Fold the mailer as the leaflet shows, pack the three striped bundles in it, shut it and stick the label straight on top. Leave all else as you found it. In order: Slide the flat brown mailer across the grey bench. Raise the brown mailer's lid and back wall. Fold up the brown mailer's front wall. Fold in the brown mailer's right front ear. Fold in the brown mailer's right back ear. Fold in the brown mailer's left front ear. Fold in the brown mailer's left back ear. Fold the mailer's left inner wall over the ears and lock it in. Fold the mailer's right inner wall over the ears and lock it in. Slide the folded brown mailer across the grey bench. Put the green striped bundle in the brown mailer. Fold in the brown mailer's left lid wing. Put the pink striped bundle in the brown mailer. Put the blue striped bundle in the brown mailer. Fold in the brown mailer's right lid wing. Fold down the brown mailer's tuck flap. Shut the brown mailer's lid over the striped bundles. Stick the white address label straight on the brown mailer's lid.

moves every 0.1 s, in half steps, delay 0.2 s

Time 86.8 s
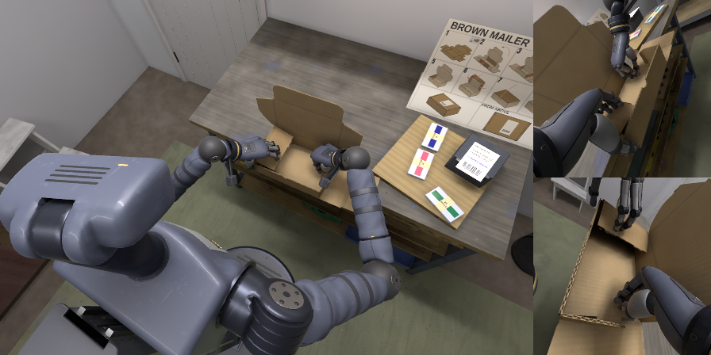C564 R521726365501600502434499575000t510541623i520544623m504553625r487551621l472552609e547692272 L473714368512599512406515471075t515496624i521408625m504404625r487408622l472407608e383715336

L495520524492516511500t500496500i500506500m500505500r500505500l500506500
L502522531492510511500t500496500i500505500m500505500l500506500
L506522529493510510500t500496500i500506500m500505500r499500500l500505500
L505518521496514509500t500496500i500506500m500505500r499499500l500505500
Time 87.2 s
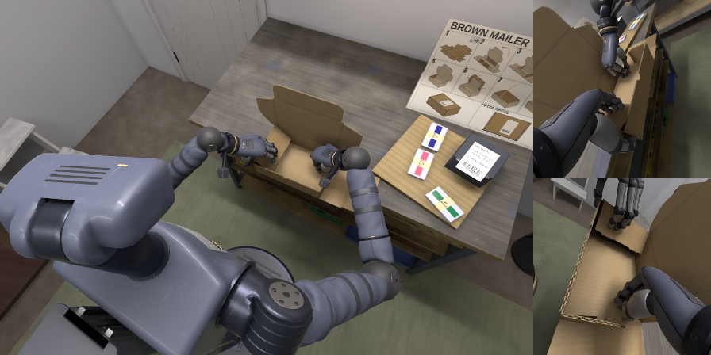C564 R521726365501600502434499575000t510541623i520544623m504553625r487551621l472552609e547692272 L470716370509599507402510485064t515491624i521414625m504410625r488411621l472415609e379712342

L501514513497518508500t500496500i500505500m500505500l499500500
L500514510498520506500t500497500i500505500m500500499
L501516508498520506500t500497500i500505500m500500499l499498500
L504516508498522506500t500497500i500505500m500499500
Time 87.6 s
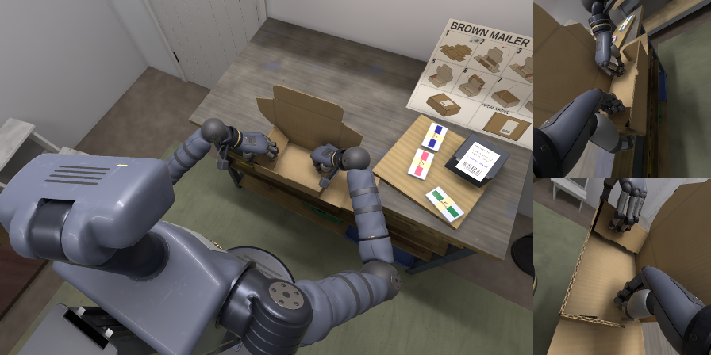C564 R521726365501600502434499575000t510541623i520544623m504553625r487551621l472552609e547692272 L470717372505600505400505497054t515486624i521421625m504414625r487410621l473420609e381710347

L504514508498522506500t500496500i500499500m500500501
L502514507500522507500i500499500
L501514506500522507500t500497500
L502512504498522506500t500497500
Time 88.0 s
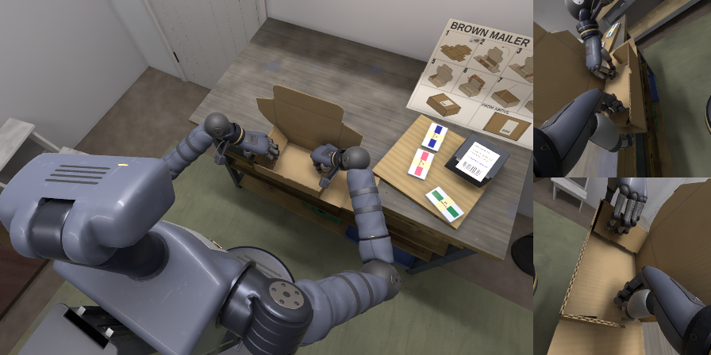C564 R521726365501600502434500575000t510541623i520544623m504553625r487551621l472552609e547692272 L471718373502600504401501513049t515482624i521423625m504413625r487410621l473418609e381707351

L502514504498522506500t500497500
L502514504500522507500t500497500
L502514504500522507500t500497500i501500500
L504512505498522506500t500497500
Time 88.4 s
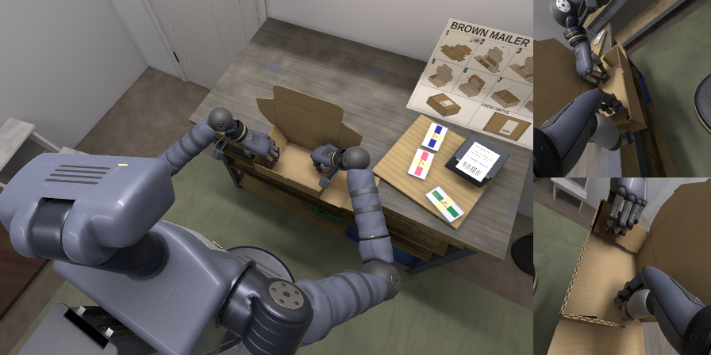C564 R521726365501600502434500575000t510541623i520544623m504553625r487551621l472552609e547692272 L470719373499600504404498529046t515479624i520422625m504413626r487410621l473418609e383705355

L502512504498524506500
L502512504500524507500t500497500
L502514504500522507500i501500501
L502512504498522506500t500497500
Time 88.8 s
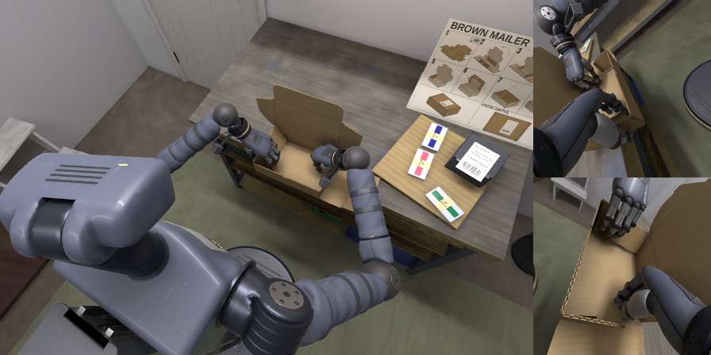C564 R521726365501600502434500575000t510541623i520544623m504553625r487551621l472552609e547692272 L470720374496600505410494544043t515476624i520422625m504413626r487410621l473418609e385702359

L502512504499518504500t500497500i501500500
hold
Lt500498500
Lt499497500
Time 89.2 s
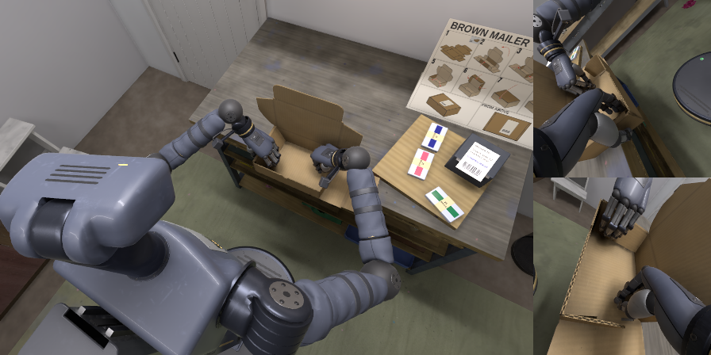C564 R521726365501600502434500575000t510541623i520544623m504553625r487551621l472552609e547692272 L470721374494600505417492556040t516472624i520422625m504413626r487410621l473418609e388700362

L502508504494500501500
L501508506490500500500t500495498i500504500m500502499r500501500l500501500
L500506507487498498500t503478492i500513499m500507499r500504500l500502500
L500506507485498497500t505464483i500522496m500512498r500506500l500503501
